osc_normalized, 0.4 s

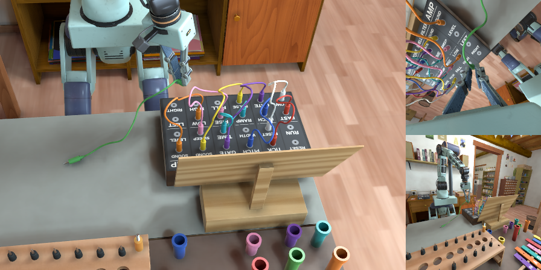R 356 186 168, -6 19 -98, -57 -81 -12, 11. Base. Camera 1192 105 933, -64 11 -76, 11 99 5

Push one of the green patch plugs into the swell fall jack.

[-0.133, 0.417, -0.143, -0.331, -0.518, 0.377, 0.90, 0.000, 0.000, 0.000]
